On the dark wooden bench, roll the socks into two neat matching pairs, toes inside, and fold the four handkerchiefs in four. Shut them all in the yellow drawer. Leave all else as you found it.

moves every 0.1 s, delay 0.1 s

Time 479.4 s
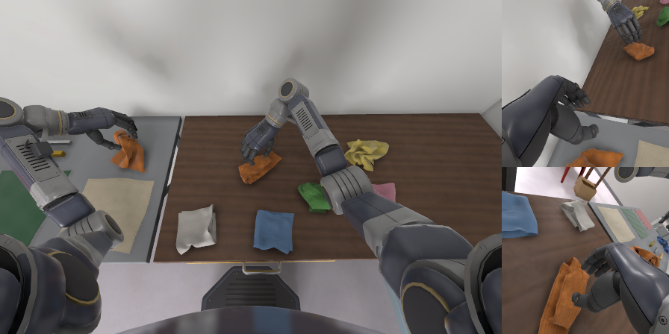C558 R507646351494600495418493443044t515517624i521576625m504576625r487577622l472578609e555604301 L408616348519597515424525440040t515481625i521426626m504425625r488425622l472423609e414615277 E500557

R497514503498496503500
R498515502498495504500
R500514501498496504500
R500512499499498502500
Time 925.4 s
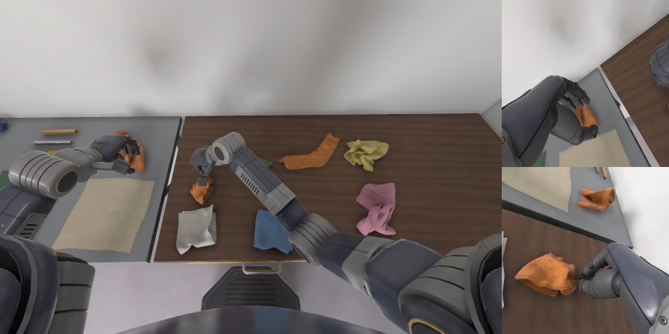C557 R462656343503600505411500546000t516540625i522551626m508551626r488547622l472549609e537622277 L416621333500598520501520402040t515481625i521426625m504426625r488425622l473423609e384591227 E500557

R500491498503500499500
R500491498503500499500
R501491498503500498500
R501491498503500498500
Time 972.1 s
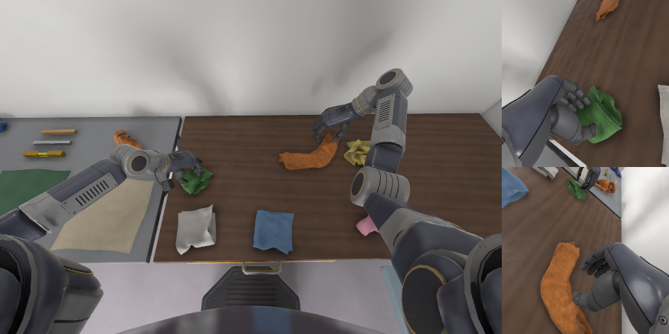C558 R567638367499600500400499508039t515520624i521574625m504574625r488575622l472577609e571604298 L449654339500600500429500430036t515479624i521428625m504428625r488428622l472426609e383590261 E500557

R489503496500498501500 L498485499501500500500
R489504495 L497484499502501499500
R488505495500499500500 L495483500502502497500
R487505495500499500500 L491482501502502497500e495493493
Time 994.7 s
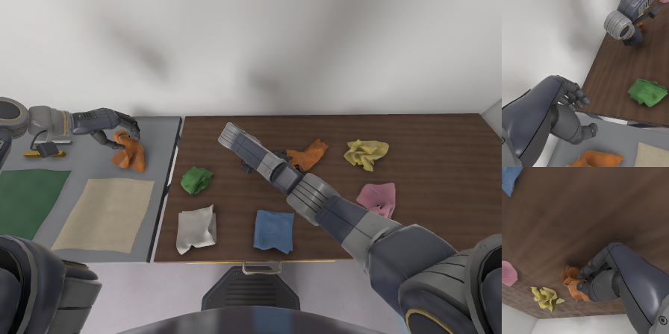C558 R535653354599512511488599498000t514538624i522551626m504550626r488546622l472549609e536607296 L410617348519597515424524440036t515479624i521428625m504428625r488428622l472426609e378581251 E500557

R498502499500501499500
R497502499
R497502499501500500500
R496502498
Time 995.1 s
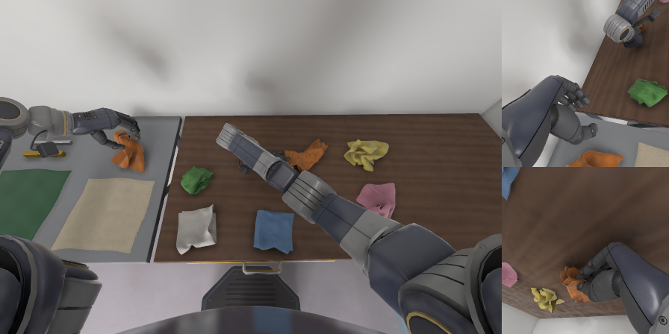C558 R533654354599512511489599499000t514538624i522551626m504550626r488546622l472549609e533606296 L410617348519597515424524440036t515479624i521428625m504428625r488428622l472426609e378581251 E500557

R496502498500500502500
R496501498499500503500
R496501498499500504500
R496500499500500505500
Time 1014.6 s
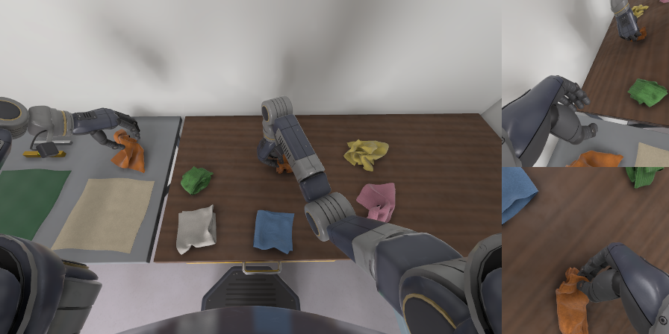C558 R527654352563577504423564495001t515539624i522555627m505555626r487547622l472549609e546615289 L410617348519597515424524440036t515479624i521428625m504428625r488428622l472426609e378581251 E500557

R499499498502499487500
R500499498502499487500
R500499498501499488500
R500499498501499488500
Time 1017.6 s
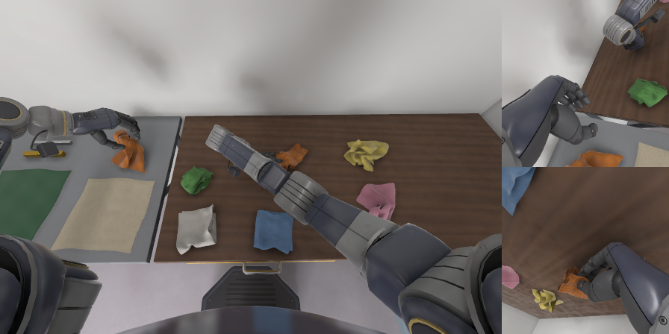C558 R526653351599512510488599499000t515540624i522555627m505555626r487547622l472549609e528604295 L411617348519597515424524440036t515479624i521428625m504428625r488428622l472426609e378581251 E500557

R497502499
R497502498
R497502498
R497502499
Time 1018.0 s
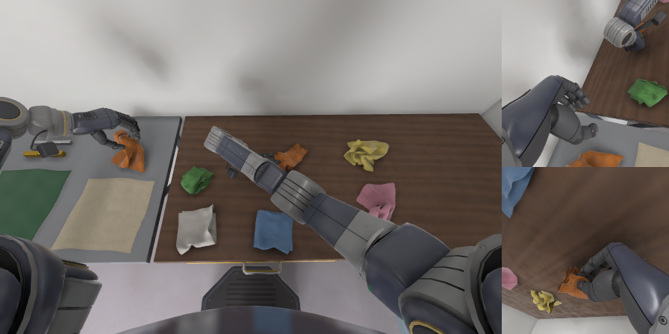C558 R524654351599512511488599499000t515540624i522555627m505555626r487547622l472549609e526603295 L411617348519597515424524440036t515479624i521428625m504428625r488428622l472426609e378581251 E500557

R496501499500499502500
R495500498500499504500
R496501498499500504500
R497500498499500504500
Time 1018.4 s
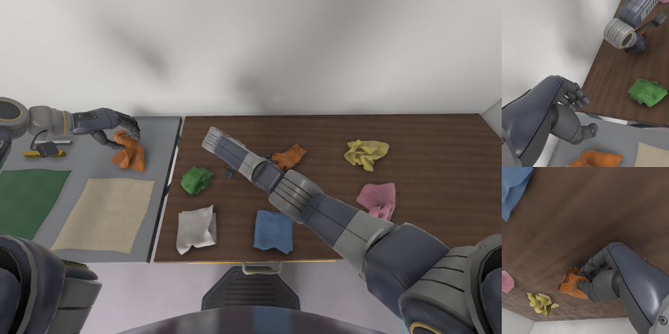C558 R522655351598515512485599498000t515540624i522555627m505555626r487547622l472549609e526603295 L411617348519597515424524440036t515479624i521428625m504428625r488428622l472426609e378581251 E500557

R496500498500500505500
R496500498500500505500
R496500498499500504500
R496500498499500504500
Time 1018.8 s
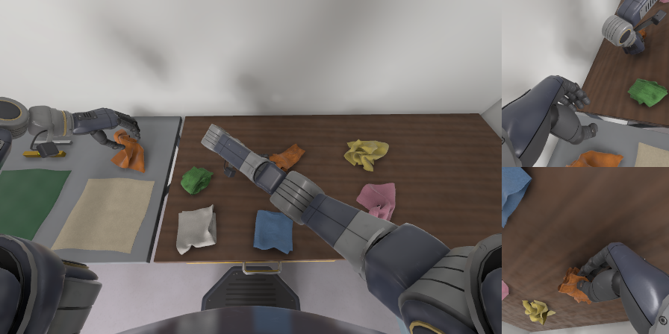C558 R519655351597522512478598497000t515540624i522555627m505555626r487547622l472549609e527604295 L411617348519597515424524440036t515479624i521428625m504428625r488428622l472426609e378581251 E500557

R496500498500500504500
R496500498500500504500
R496501498500500504500
R496501498499500504500
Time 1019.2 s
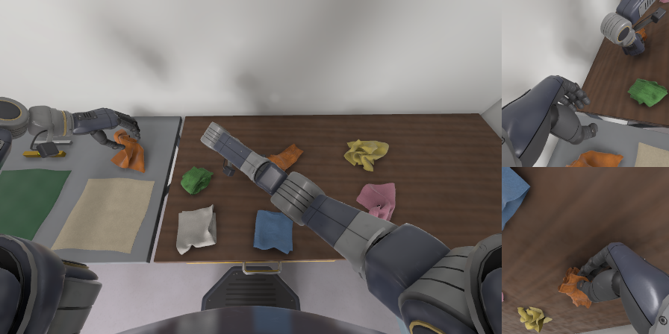C558 R517656351595528512472596497000t515540624i522555627m505555626r487547622l472549609e527604295 L411617348519597515424524440036t515479624i521428625m504428625r488428622l472426609e378581251 E500557

R497501498499501504500
R496500499500500504500
R496500498500500504500
R496501498500500504500
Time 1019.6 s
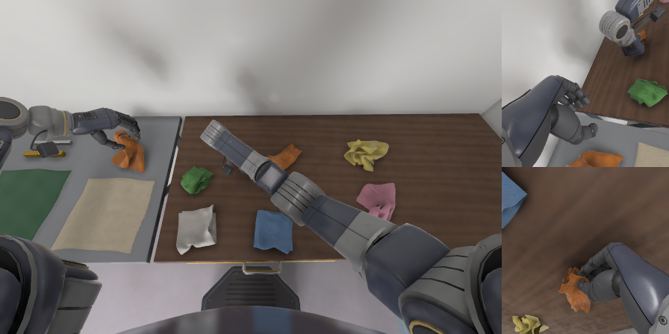C558 R515657350593534511466594496000t515540624i522555627m505555626r487547622l472549609e527605294 L411617348519597515424524440036t515479624i521428625m504428625r488428622l472426609e378581251 E500557

R496501498500500504500
R496500498499500504500
R497500499499500504500
R497500499500500504500
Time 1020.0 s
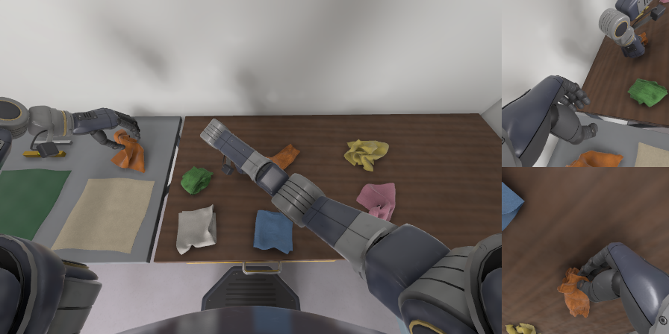C558 R512658350591539510461592495000t515540624i522555627m505555626r487547622l472549609e527605294 L411617348519597515424524440036t515479624i521428625m504428625r488428622l472426609e378581251 E500557

R497501498500500503500
R498501498500500503500
R498500498500500503500
R499500499
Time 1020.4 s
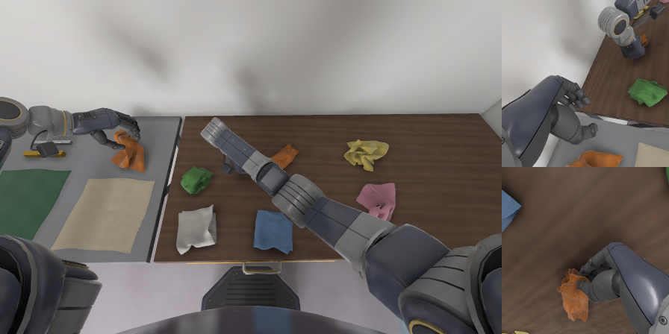C558 R511659350589544510456590495000t515540624i522555627m505555626r487547622l472549609e528606294 L411617348519597515424524440036t515479624i521428625m504428625r488428622l472426609e378581251 E500557

R500500499499500501500
hold
hold
hold
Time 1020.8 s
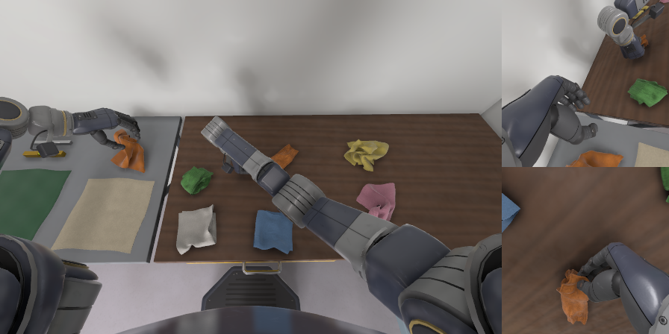C558 R510659350589545510455589494000t515540624i522555627m505555626r487547622l472549609e528605294 L411617348519597515424524440036t515479624i521428625m504428625r488428622l472426609e378581251 E500557

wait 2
Rt505536480
R500499499501500501500t503527487i498482492m500493495r500504500l500504500
R500498499t501506497i499498497m499503498r499514501l499511501
R501497498500500501500t500490500i499512500m499509499r500514500l500517500
R501497498500500502500t500487501i499510499m500509500r501509499l500512500
R500497499500500502500t500486501i499508499m500508500r501507499l501506499
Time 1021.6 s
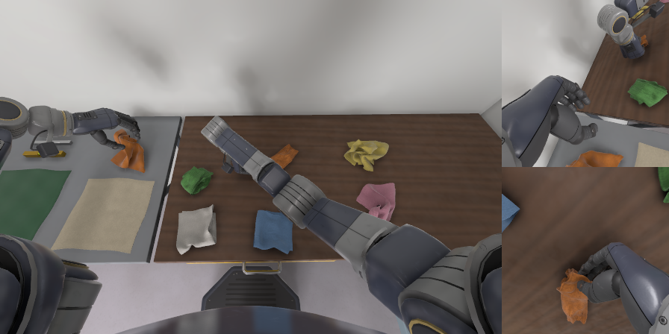C558 R510658350588547510454588495011t515536623i521562626m504562625r487560622l472562610e529606294 L411617348519597515424524440036t515479624i521428625m504428625r488428622l472426609e378581251 E500557

R500498499500500502500t500494501i500502499m500503500l501504499
R500498499500500502500t500499500r500504500
R501498499i500499500m500499500l500502500
R501498499500500501500
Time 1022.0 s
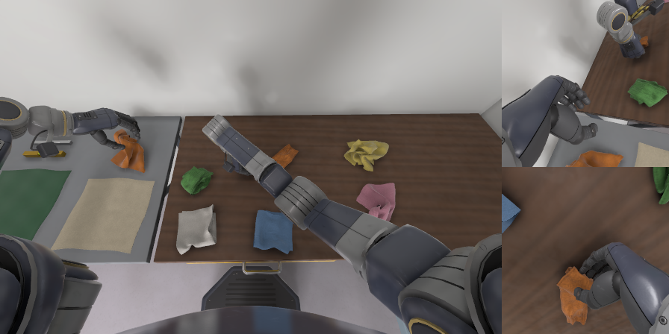C558 R509658350587549510451587495024t515527624i521566625m504566625r487566621l473568609e529607293 L411617348519597515424524440036t515479624i521428625m504428625r488428622l472426609e378581251 E500557

hold
hold
R499499499500501501500
R496499498
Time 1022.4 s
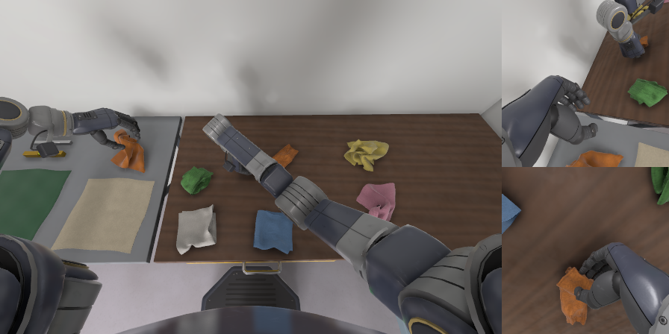C558 R509657350586550510451587495023t515528624i521566625m504566625r487566621l472568609e529607293 L411617348519597515424524440036t515479624i521428625m504428625r488428622l472426609e378581251 E500557

R495498498500500502500
R495498498
R496499498500500502500
R496499498500500503500
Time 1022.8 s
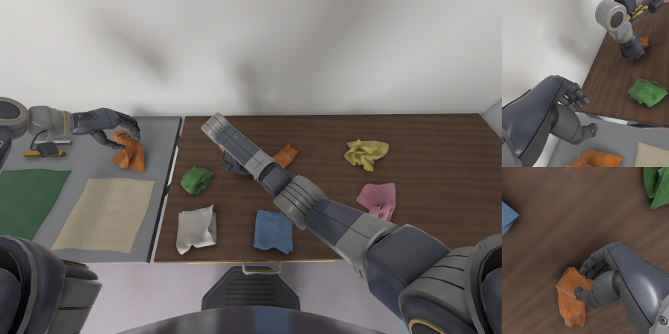C558 R507657349585552510449586495023t515528624i521565625m504566625r487566621l472568609e528606293 L411617348519597515424524440036t515479624i521428625m504428625r488428622l472426609e378581251 E500557

R495498498500500503500
R495497499499500503500
R495496499499500503500
R496496498500500503500
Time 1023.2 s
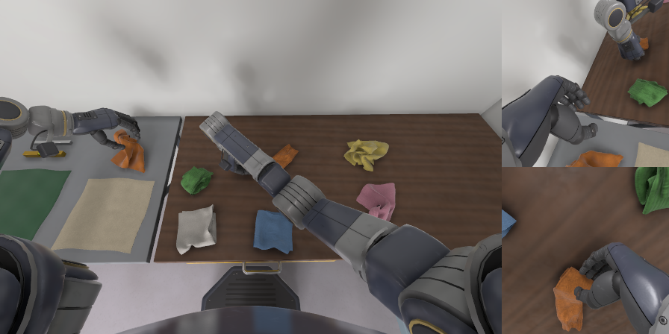C558 R504656349583556509445583494023t515528624i521565625m504566625r487566621l472568609e528606294 L411617348519597515424524440036t515479624i521428625m504428625r488428622l472426609e378581251 E500557

R497495498500500506500
R498492498499500509500
R499487499498500511500
R500483499498500513500
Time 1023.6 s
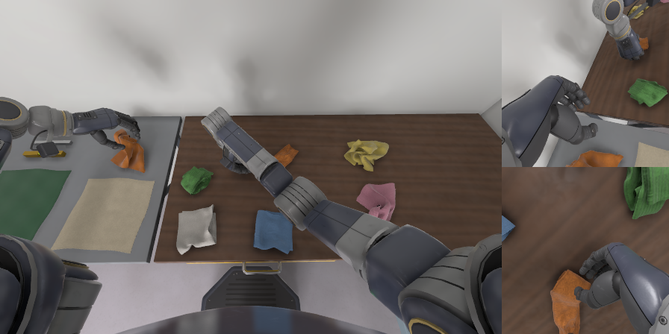C558 R502654349576564509436577493023t515528624i521565625m504566625r487566621l472568609e530608293 L411617348519597515424524440036t515479624i521428625m504428625r488428622l472426609e378581251 E500557

R501483499498500515500
R503485499498499515500
R505487499497497515500
R506489500496495514500
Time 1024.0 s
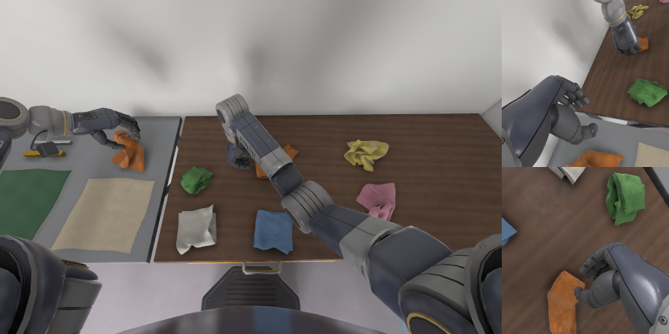C558 R502648349560580507421561490023t515528624i521565625m504566625r487566621l472568609e535611292 L411617348519597515424524440036t515479624i521428625m504428625r488428622l472426609e378581251 E500557

R508489501496495514500
R510491500496495514500
R511492500496495514500
R512492501496496513500
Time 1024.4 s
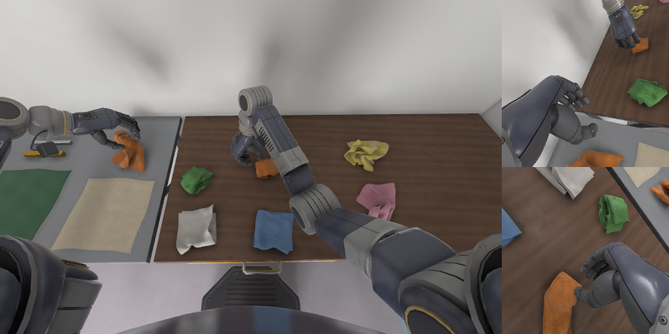C558 R504644349541591506411541480023t515528624i521565625m504566625r487566621l472568609e539612291 L411617348519597515424524440036t515479624i521428625m504428625r488428622l472426609e378581251 E500557

R513493502497496512500
R514494502497496512500
R515495502497496511500
R515496501497496510500
